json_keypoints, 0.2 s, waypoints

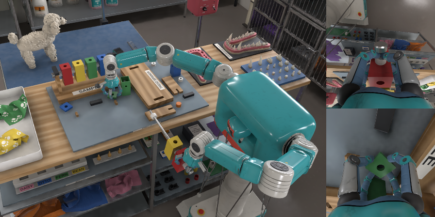R 523 -608 29, 0 0 -100, -49 -87 0, 43, tips 0 -27 122, 28 0 122, 0 29 122, -29 0 122. L 425 56 132, 3 -26 -96, 64 75 -18, 36, tips 0 10 121, 10 0 123, 0 -40 122, -40 0 122. Base. Camera 949 736 1256, -36 -63 -69, -89 44 6
{"right": {"points": [523.2, -608.1, 148.7, 538.2, -580.9, 28.6, 507.1, -635.6, 28.8], "thumb": [0.0, -27.2, 122.4], "index": [27.5, 0.0, 122.3], "middle": [0.0, 29.1, 122.3], "ring": [-28.9, 0.0, 121.9]}, "left": {"points": [422.2, 87.5, 247.4, 443.4, 77.2, 126.4, 407.5, 35.2, 136.8], "thumb": [0.0, 9.6, 121.4], "index": [10.2, 0.0, 122.6], "middle": [0.0, -40.0, 122.4], "ring": [-39.5, 0.0, 122.2]}, "base": [0.0, 0.0, 0.000]}

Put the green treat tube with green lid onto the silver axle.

{"right": {"points": [522.9, -607.6, 155.1, 534.2, -586.8, 35.0, 510.4, -628.6, 35.2], "thumb": [0.0, 6.5, 101.2], "index": [-16.4, 0.0, 89.0], "middle": [0.0, -15.9, 89.4], "ring": [15.1, 0.0, 90.9]}, "left": {"points": [421.9, 88.9, 248.4, 438.5, 71.4, 129.1, 412.1, 40.7, 137.0], "thumb": [2.0, -12.3, 106.2], "index": [-27.8, 8.0, 85.6], "middle": [9.0, 1.0, 101.3], "ring": [2.5, 5.0, 100.2]}, "base": [0.1, 0.0, 0.000]}
